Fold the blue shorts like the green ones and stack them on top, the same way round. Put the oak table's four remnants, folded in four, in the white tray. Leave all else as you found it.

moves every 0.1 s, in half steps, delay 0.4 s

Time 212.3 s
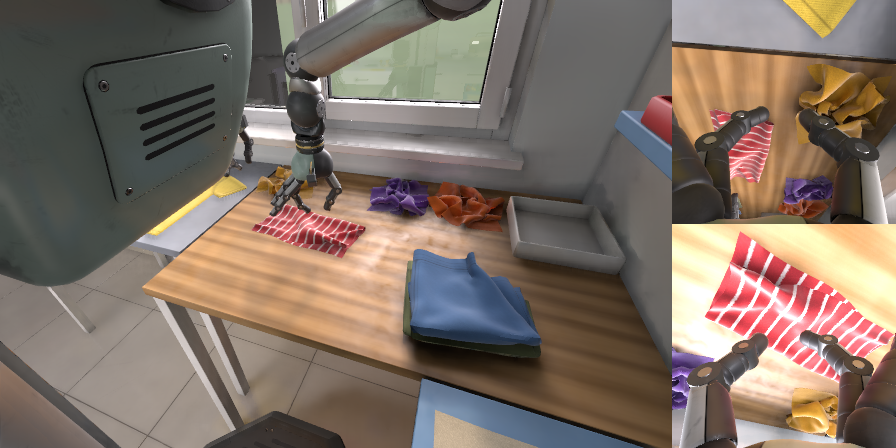C535 R483596407499600502401499486030t500475645i523602629m500523647r477602629e539490370 L429587462510599496537500593029t500524645i523398629m500478646r477397629e375476419

R518510479500468500500
R518510482501468501500
R517510480503468500500
R518512479503470500500
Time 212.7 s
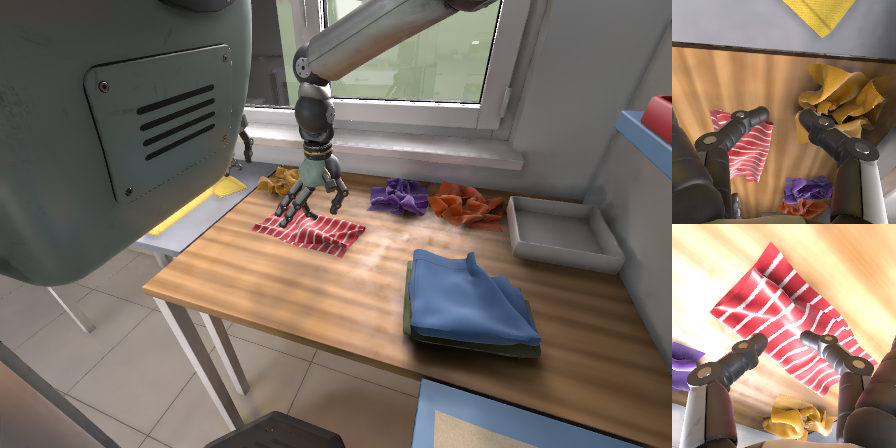C535 R487597403498600503407500463031t500475645i523603629m500523647r477603629e543487368 L429587462510599496537500593029t500524645i523398629m500478646r477397629e375475419

R518516479500470500500
R518524479500470500500
R517528480501470501500
R511528486501472501500
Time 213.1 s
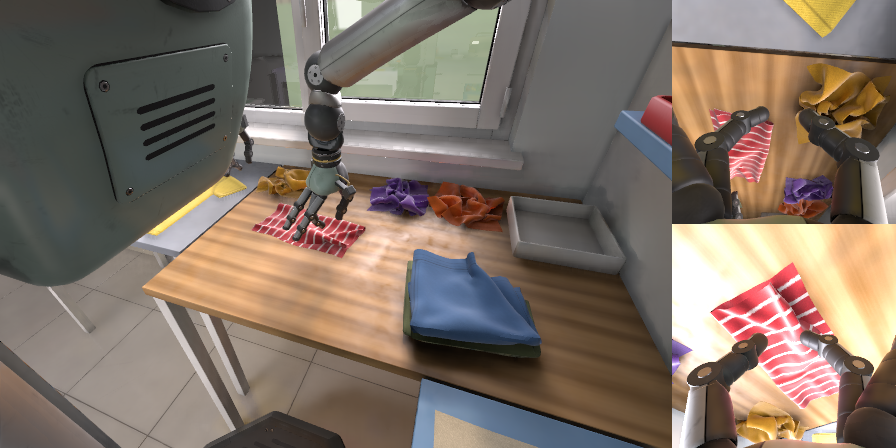C535 R491600400497600504419500442031t500475645i523603629m500523647r477603629e547487366 L429587462510599496537500593029t500524645i523398629m500478646r477397629e375475419

R507526490501476501500e496508501
R503524494500486500500
R501522499
R500522497
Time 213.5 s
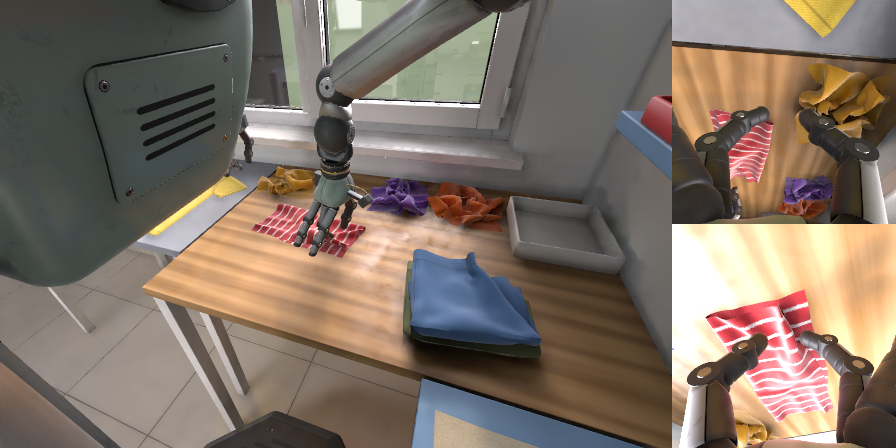C535 R495605395496600504434500425031t500475645i523603629m500523647r477603629e551488364 L429587462510599496537500593029t500524645i523398629m500478646r477397629e375475419

R500518497
R501512499
R501508499
hold
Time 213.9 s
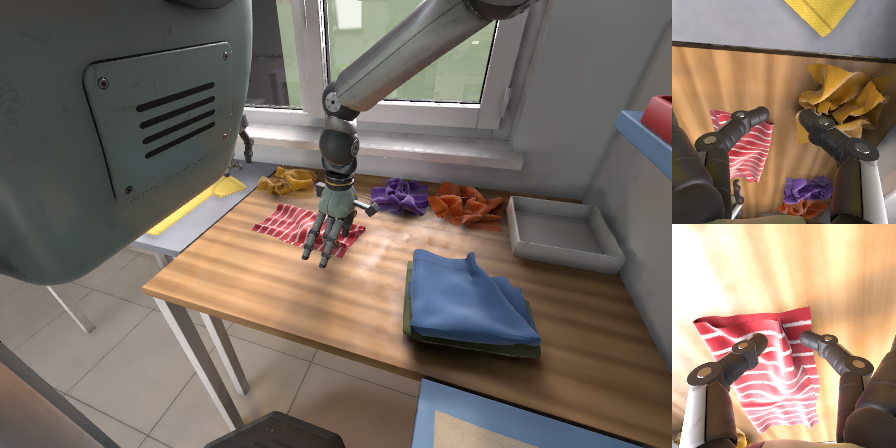C535 R495611395495600504443500418031t500475645i523603629m500523647r477603629e550490364 L429587462510599496537500593029t500524645i523398629m500478646r477397629e375475419

hold
Rm500501500
hold
Rt500498500m500503500
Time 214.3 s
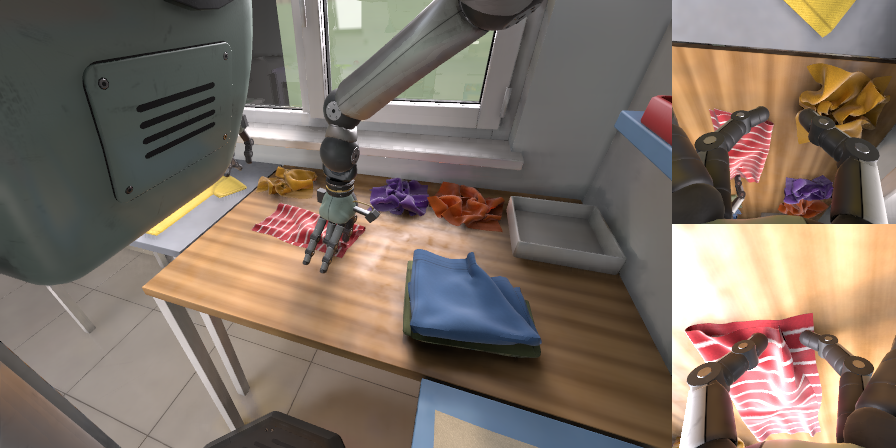C535 R496614395495600504443500418031t500475645i523603629m500523647r477603629e549493364 L429587462510599496537500593029t500524645i523398629m500478646r477397629e375475419

R500500500t500494500m500507500
R501500501t500489500m500512500
R503500503t500485500m500517500
R504500501t500484500m500517500
R506500503t500490500m500514500
R506500503t500498500m500510500
R503500503501500501500t500502500m500502501
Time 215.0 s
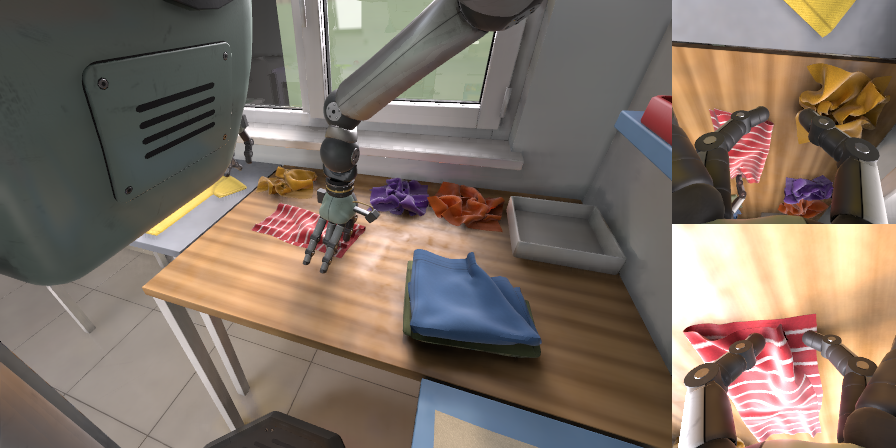C535 R496614395495600504443500418039t500471645i523603629m500527646r477603629e549493364 L429587462510599496537500593029t500524645i523398629m500478646r477397629e375475419

R503500503t500513499i500496503m500481499r500497503
R503500503t500523496i500494505m500463492r500494505
R504500501t500531491i500494505m500452483r500494505
Rt500495501i500503498m500508502r500502498
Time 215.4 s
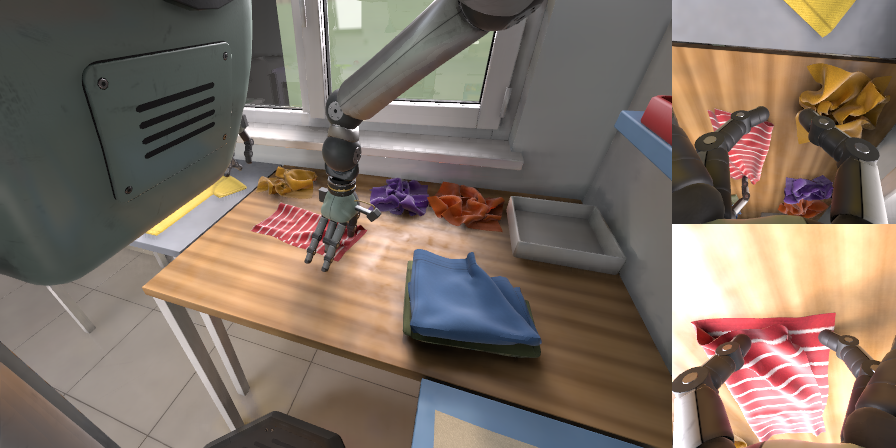C535 R497614396495600504443500418067t500458645i523603629m500543646r477603629e549493364 L429587462510599496537500593029t500524645i523398629m500478646r477397629e375475419

R501498499t500484503i500505496m500526507
Rm500531509
Rt500488501m500516502
Rt500493501m500509501
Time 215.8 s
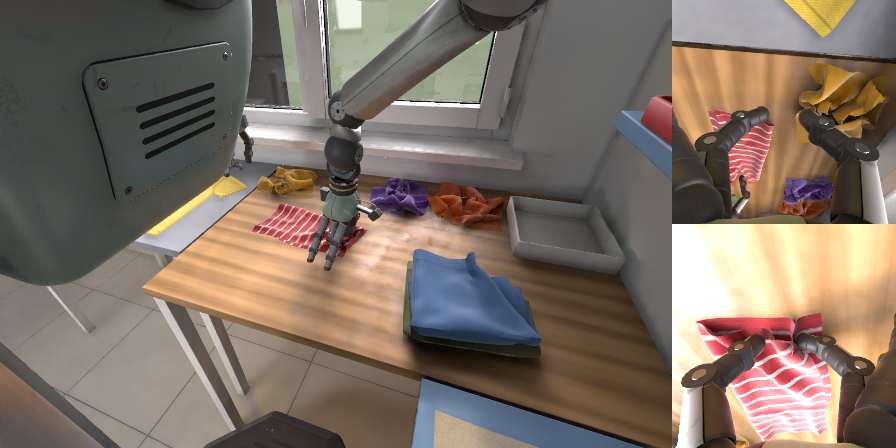C535 R497614397494600504443500418016t500477642i523598633m500511639r477598633e550493364 L429587462510599496537500593029t500524645i523398629m500478646r477397629e375475419

Rt500497501
Rt500499500m500505501
hold
Rt500501500
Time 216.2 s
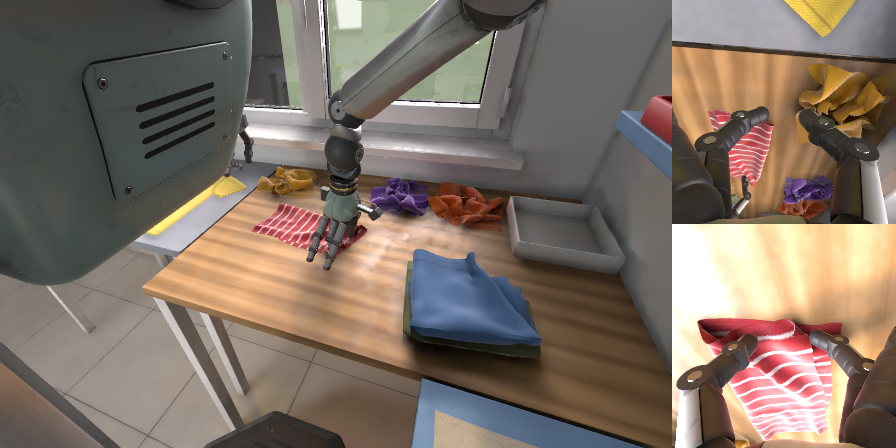C535 R497614397494600504443500418053t500464645i523602630m500534646r477602630e550493363 L429587462510599496537500593029t500524645i523398629m500478646r477397629e375475419

R500500497497500500500
R501498499494500503500
R500496500492500506500
R501496499490500507500m500499500
R500498497494498506500m500498500
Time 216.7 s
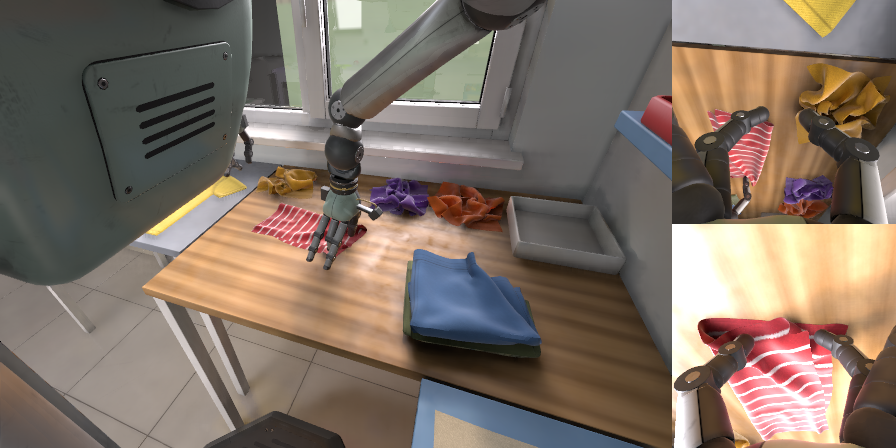C535 R497614397494600504443500418059t500461645i523602630m500538647r477602630e550493363 L429587462510599496537500593029t500524645i523398629m500478646r477397629e375475419

R500498494m500497500
R496500490499500501500
R494500489
R490500484
